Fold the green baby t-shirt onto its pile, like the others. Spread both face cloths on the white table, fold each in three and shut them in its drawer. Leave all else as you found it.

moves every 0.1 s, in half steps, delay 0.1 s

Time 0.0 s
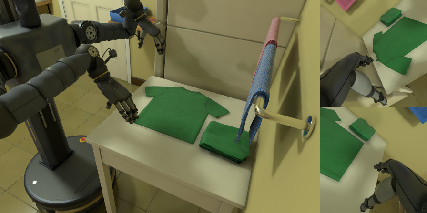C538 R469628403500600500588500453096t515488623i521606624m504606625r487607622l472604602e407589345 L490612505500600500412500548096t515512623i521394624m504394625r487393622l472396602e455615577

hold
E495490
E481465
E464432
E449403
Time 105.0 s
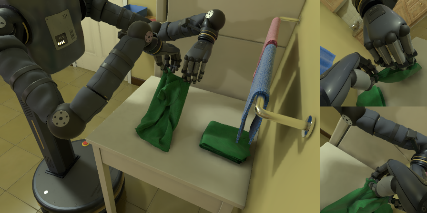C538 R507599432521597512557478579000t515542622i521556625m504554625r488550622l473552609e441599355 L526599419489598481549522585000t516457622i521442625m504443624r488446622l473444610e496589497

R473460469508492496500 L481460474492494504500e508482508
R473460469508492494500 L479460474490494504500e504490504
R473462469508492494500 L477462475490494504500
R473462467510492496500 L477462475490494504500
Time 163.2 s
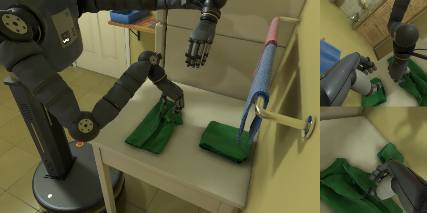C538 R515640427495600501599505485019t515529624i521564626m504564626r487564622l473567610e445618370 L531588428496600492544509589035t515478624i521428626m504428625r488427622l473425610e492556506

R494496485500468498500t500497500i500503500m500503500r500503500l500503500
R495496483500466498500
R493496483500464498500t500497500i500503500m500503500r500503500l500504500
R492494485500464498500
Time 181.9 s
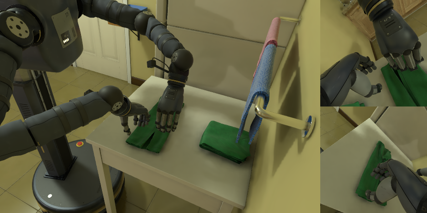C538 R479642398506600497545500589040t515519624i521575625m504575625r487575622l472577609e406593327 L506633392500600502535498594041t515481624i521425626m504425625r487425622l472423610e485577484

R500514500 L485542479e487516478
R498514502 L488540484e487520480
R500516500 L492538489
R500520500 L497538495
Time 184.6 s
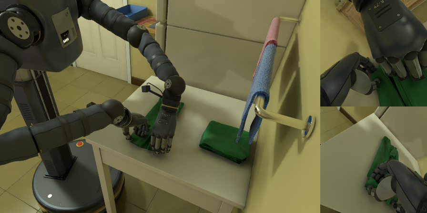C538 R479653398506600497544500590021t516533622i521568624m504571624r487569622l473571609e406597328 L503652388501600502535498594020t516467622i521433624m504429624r487431622l472429610e479587477

R500504500t500498501i500499500 L500504500t499502502i500501501r500503500l500503500
Rt499495502i500500501m500499501r500497500l500496500 Lt499505502i500499501r500503500l500503500
Rt500494502i500501501r500497500 Lm500501501r500504500l500504500
Rt500495502l500498500 Lt500503501
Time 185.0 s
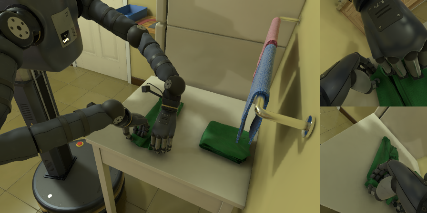C538 R479653398506600497544500590018t515533622i521565624m504567624r487565622l473566609e406597328 L503653388501600502535498594019t515468623i521436624m504431624r488436622l472434610e479587477

Rt500496501r500499500 Lt500503501r500501500l500501500
Rt500495501i500503501m500501501r500503500l500502500 Lt500504501i500497501r500497500l500497500
Rt500494501i500504501m500502501r500506500l500505500 L502506502t500506501i500496501m500499500r500494500l500494500
Rt500494501i500504501r500506500l500506500 Lt500506501i500495501r500494500l500494500
Rt500494501i500504501m500502500 Lt500506501i501495501m500498500
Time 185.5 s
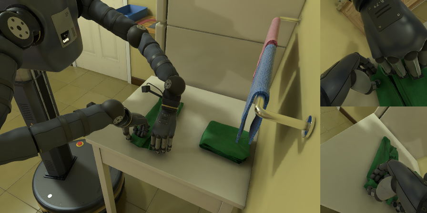C538 R479653398506600497544500590023t515528623i521566625m504568625r487567622l473569609e406597328 L503653388501600501535498594023t515472624i521435625m504432625r487433622l472431610e479587477

Rt500494501i500504501m500502500 L500504500t500505500i501494501
Rt500498501i500501500m500499500r500499500l500499500 Lt500502500i501497501m500501500r500501500l500501500
Rm500501500r500496500l500497500 Lm500502501
Rt501505499i500498500m500499500r500494500l500494500 Lt500496499i499500500m501500500r500505500l500505500
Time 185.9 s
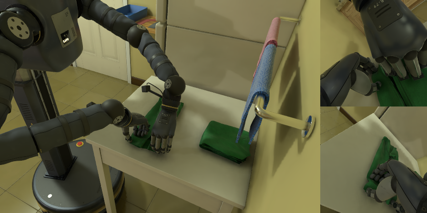C538 R479653398506600497544500590027t515525624i521567625m504568625r487569622l473571609e406597328 L503652388501600502535498594028t515475624i521432625m504431625r487431622l472429610e479587477

Rt501510498i500496499m500498499r500495500 Lt501490498i500503499m500501499
Rt501511497i500495499 Lt501484497i500506499m500502499
R500504500t501508498r500498500 L502506500t501488497
Rt501509498i500494499m500497500l500499500 Lt501489497i499506499m500503500r500501500l501501499
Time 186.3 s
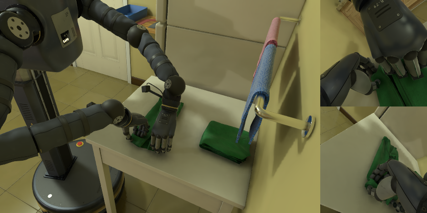C538 R479653398506600497544500590016t516534622i521564624m504567624r487564622l473566609e406597328 L503653388501600502535498594015t516465622i521436624m504433624r487435622l472434610e479587477

Rt501509498i500494499m500497500l500498500 Lt500492498i499506499m500503500r500502500l501502499
R500504498t501508498i500494499m500497500r500499500 Lt500492498m500503500r500503500l500502500
Rt500507498i500494499m500496500r500497500l500497500 Li500506498m500503499l500503500
R500504500t500505499i500495499l500497500 Li500506499m500503500r500503500l500503500
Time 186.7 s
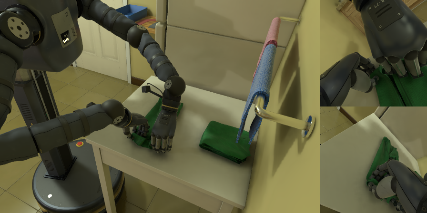C538 R479653398506600497544500590006t516541621i521560624m504564624r487562622l473564609e406597328 L503653388501600501535498594006t516459621i520439624m504436624r488438622l472436609e479587477

R500506500t500503499i500496499m500498500r500497500 Lt501499500i500504499
Rt500506499i500495499m500497500r500497500l500497500 Lt501494498i500506499m500502500
R500504498t500505499m500498500 Lm500502499r500502500l500502500
Rt501508497i500494498m500497499 L500506502t501492497i500507498m500503499
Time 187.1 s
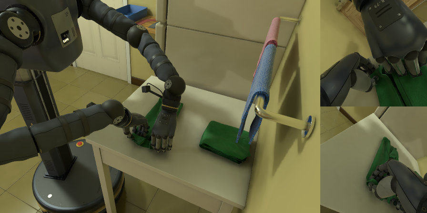C538 R479653398506600497544500590005t516541622i521559624m504561624r487559622l473560609e406597328 L503653388501600501535498594004t516459621i521440624m504438624r488440622l473438609e479587477

Rt501509497i500492498m500496499r500498500l500498500 Lt501491497
Rt501510496
Ri499492498 Lr500501500l500501500
Ri499492497r500498499 Lt501491497i499507498m500502500
Rl500499500
Ri500491497m501497499 Li500508498
R500506498t501511496 L502504500t501490496m500503499r500501500l500501500
hold
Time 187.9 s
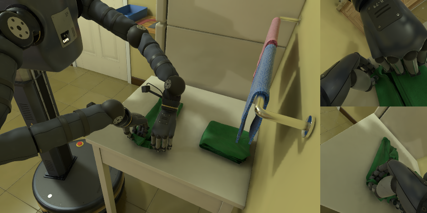C538 R479653398506600497544500590003t516541622i521559625m504560624r487556621l473557609e406597328 L503653388501600501535498594003t515458622i521440625m504440624r488442622l472441609e479587477

hold
Rm500496499 Li499509497r500501500
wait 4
L502506500
hold
hold
